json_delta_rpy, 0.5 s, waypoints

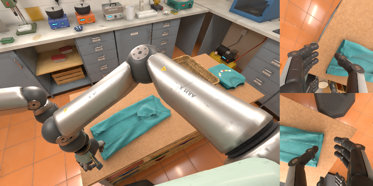R 334 141 90, 4 -5 -100, -62 79 -6, 43, tips 0 -31 145, 23 29 147, 0 30 146, -23 29 147. L 448 233 92, 3 -5 -100, 62 -78 5, 43, tips 0 31 145, 23 -29 147, 0 -30 147, -23 -29 146. Base. Camera 129 -15 722, 63 -15 -76, -23 -97 0

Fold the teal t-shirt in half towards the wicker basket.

{"right": {"position": {"x": 0.6, "y": -0.2, "z": -0.2}, "thumb": {"thumb_x": 0.0, "thumb_y": -0.4, "thumb_z": -0.1}, "index": {"index_x": 0.0, "index_y": -0.3, "index_z": -0.1}, "middle": {"middle_x": 0.0, "middle_y": 0.1, "middle_z": -0.1}, "ring": {"ring_x": 0.0, "ring_y": 0.1, "ring_z": -0.1}}, "left": {"position": {"x": 0.4, "y": -0.2, "z": -0.3}, "thumb": {"thumb_x": 0.0, "thumb_y": 0.3, "thumb_z": -0.1}, "index": {"index_x": 0.0, "index_y": -0.1, "index_z": -0.1}, "middle": {"middle_x": 0.0, "middle_y": -0.1, "middle_z": -0.1}, "ring": {"ring_x": 0.0, "ring_y": -0.1, "ring_z": -0.1}}, "base": {"forward": 1.5, "left": 61.3, "turn_left": -13.8}}
